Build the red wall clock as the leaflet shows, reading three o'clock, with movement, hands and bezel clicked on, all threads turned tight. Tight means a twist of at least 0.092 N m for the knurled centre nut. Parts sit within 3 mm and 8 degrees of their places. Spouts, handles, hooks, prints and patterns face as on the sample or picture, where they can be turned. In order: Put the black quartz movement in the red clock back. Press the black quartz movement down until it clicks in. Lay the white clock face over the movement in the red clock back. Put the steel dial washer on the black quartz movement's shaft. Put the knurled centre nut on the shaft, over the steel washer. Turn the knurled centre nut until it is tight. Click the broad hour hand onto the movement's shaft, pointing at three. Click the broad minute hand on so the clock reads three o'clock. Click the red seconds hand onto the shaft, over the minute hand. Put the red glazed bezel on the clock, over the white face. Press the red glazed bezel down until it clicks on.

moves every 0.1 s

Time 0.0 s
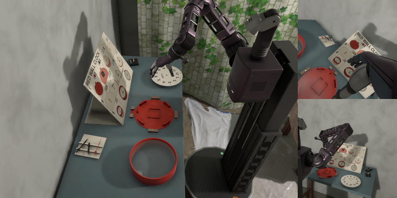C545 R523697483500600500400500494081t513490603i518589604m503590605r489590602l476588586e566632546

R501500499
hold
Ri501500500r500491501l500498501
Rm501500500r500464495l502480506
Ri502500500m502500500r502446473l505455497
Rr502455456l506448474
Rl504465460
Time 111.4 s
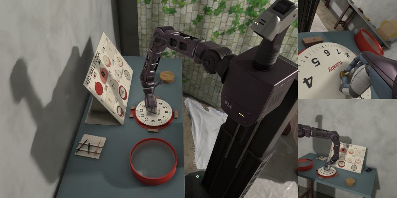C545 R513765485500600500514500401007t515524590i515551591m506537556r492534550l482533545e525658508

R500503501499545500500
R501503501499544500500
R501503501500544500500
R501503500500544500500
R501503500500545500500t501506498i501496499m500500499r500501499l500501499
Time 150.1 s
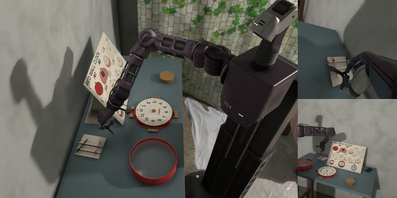C545 R457741437500600501414501449003t514527591i517548592m506538552r491536547l482535543e510654494

R523505514500479499500e506496509
R518505510500484499500
R517504509499485499500t505510495i499491495r500500499
R516503511500485499500t504507497i498494497
R513502512501487500500t505507496i499493496
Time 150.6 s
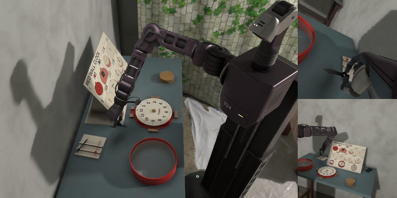C545 R468743443501600501438501422003t513527591i518547592m506538552r491536547l482535543e513651498

R512503510500488500500t503507497i499494497
R512503508499489500500
R512503508500489500500i501494497
R511503508500489500500
R511503508500489499500
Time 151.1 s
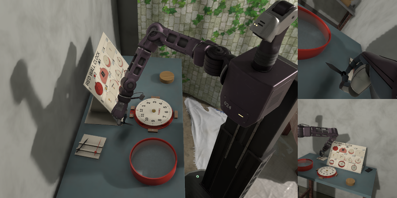C545 R475744448500600502457501410003t516527591i516548592m506538552r491536547l482535543e518653503

R513504511500487499500
R521506517500477500500t501508496i501493496
R530507522500467500500
R534508525500463500500i501492496
R533508525500462500500t501509495i502491495
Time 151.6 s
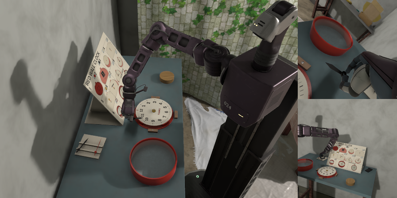C545 R486746455500600502494502400003t516527591i515548592m506538552r491536547l482535543e521653506

R531508526501462500500t501511495i502490494
R530509526501462500500t501512494i502489493
R529509526501463500500t501513493i502488492
R528509526501463500500i502488492
R526509527501462501500
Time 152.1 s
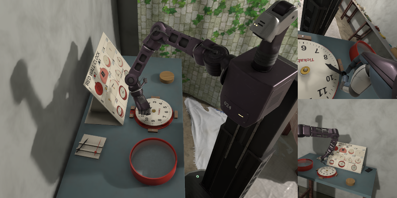C545 R503751470498600502564503423003t515528591i515548593m506538552r491536547l482535543e522654507

R525509527501462500500
R522509526501464500500
R519510524500466500500
R514511520500473500500
R510511515501480500500
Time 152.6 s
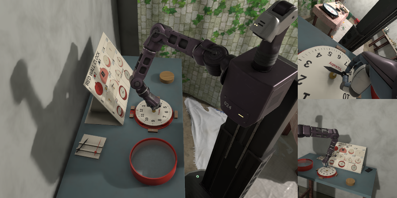C545 R514755482496600500597504476003t515528591i516548593m506538552r491536547l482535543e521655506

R506510509501488500500
R502508505500495500500
R501505503500498500500
hold
hold
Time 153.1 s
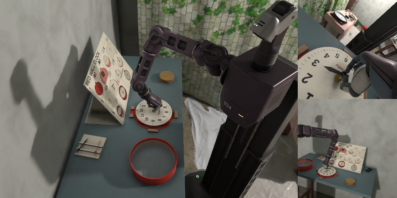C545 R515758484496600501599504488003t515528591i516548593m506538552r491536547l482535543e520657505

hold
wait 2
R498501501
hold
hold
R501502502500501500500
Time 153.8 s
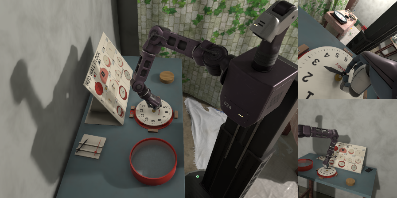C545 R514758484496600501599504487003t515528591i516548593m506538552r491536547l482535543e520657504

R500502502498504500500
R500502502497508499500
R499502502495512498500
R499503501494515497500
R499504501494514497500
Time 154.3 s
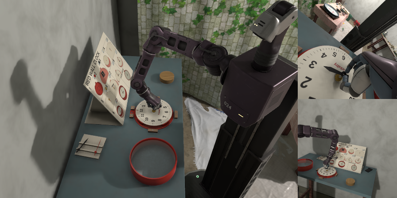C545 R514759484498600495596500471003t515528591i516548593m506538552r491536547l482535543e520657505

R499505501495511498500
R499507501
R500508502499502500500
R501508502
R501506502t503512494
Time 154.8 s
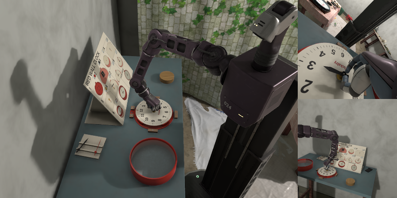C545 R514762484499600491592497461003t515528591i516548593m506538552r491536547l482535543e519660503

hold
hold
hold
hold
R500503501
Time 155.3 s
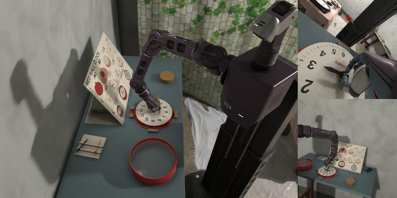C545 R514762484499600491592497461003t515527591i516548593m506538552r491536547l482535543e519660503

R500505501
R500506502
R500506502
R500506502
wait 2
R500505502
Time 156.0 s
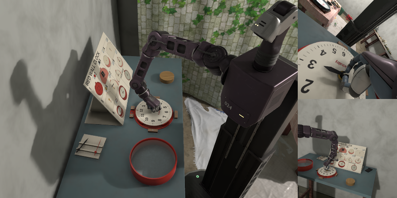C545 R514763484499600491592497461003t515527591i517547592m506538552r491536547l482535543e519661502

R500504502t503510496i501491495
R500502502t501503499i500497499
R500499502t500499500i500501500
R500493502500501500500t499496500i499503500
R499486501500502500500t500499500i500500499
R496481496500507500500t499494501i499508500m500499503r500499502l500500501
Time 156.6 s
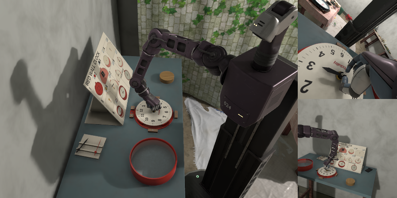C545 R514760484499600491591497460006t515525591i516549592m506538552r491536547l482535543e520658504

R493479491500514499500t499498500m500500505r500499503l500499503
R486481486500523499500i498507500m500500505r500497504l501498504
R480484482501530500500m500500505r500499505l501499504
R475486478501535500500m500500505l500500503
R472487477500537499500m500499504r500500503l500500503
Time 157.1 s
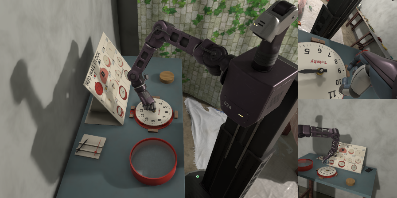C545 R505750475496600494565498424012t514523591i515556592m506537559r492534552l482533547e524652509

R470487477500538499500
R468487476500538499500r500500502
R467487476500538499500
R467487477500537499500l500500501
R467488479500536499500
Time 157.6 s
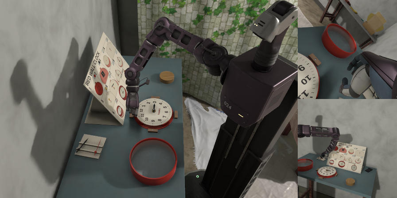C545 R488742461496600498501498400011t514523591i514557592m506536562r492534555l482533550e526650510

R468489480501535499500
R472491483500529500500
R475492485499525500500
R478493488499522500500
R479493489500521499500
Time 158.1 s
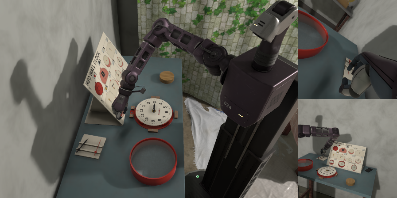C545 R474737451497600500451499413011t514523591i514557592m506536562r492534555l482533550e523651508

R477493489500522499500
R474492488500524500500
R473492487500525500500
R466490484500530500500
R459487480499536500500
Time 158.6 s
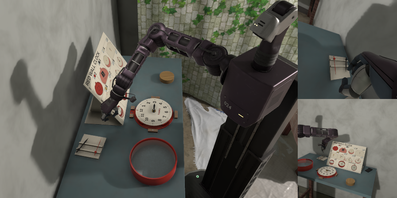C545 R460732443499600502418500443011t514523591i514557592m506536562r492534555l482533550e517655502

R456486478499538500500e470515462
R455487479499538500500
R454487479500539500500
R453487479500538500500
R455487480499535500500
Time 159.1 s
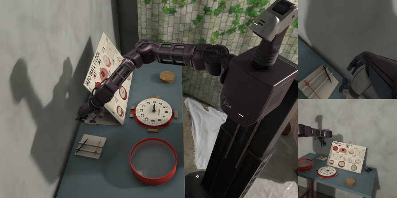C545 R438725431500600500400500502011t514523591i514557592m506536562r492534555l482533550e503662479

R460489482499531500500
R471493488500523500500
R481495493500516500500
R492498498500508500500
hold
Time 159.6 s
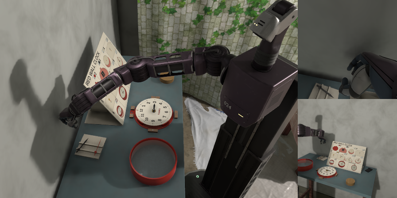C545 R421720423501600499411501545011t514523591i514557592m506536562r492534555l482533550e497664455

hold
hold
hold
hold
R502500502
R503500502
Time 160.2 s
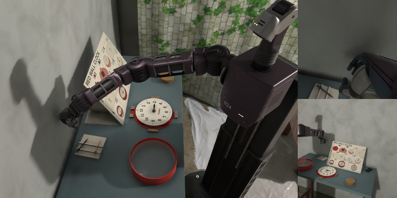C545 R421721423501600499411501545011t514523591i514557592m506536562r492534555l482533550e497664455

hold
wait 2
R502501502
R502506502e498504489
R502512502e498511489
R501518502e499517489
